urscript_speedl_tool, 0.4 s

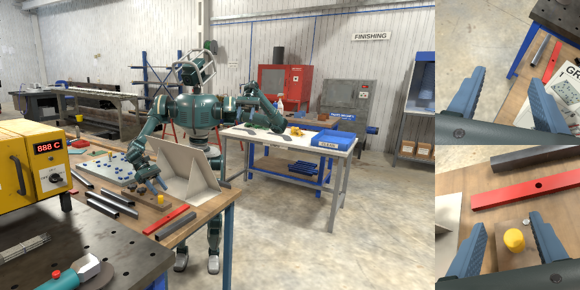R -248 533 1087, 66 61 -44, -56 1 -83, 49. L 130 224 1221, -22 62 -76, -96 -2 26, 49. Base. Camera 619, 1 28 96, 100 -2 0

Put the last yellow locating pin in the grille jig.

speedl(in_tool([-0.055, 0.002, 0.052, 0.00, 0.00, 0.00]), a=5) # right
rq_move(142) # right
speedl(in_tool([0.000, 0.000, 0.000, 0.00, 0.00, 0.00]), a=5) # left
rq_move(141) # left
set_base([0.000, 0.000, 0.000])
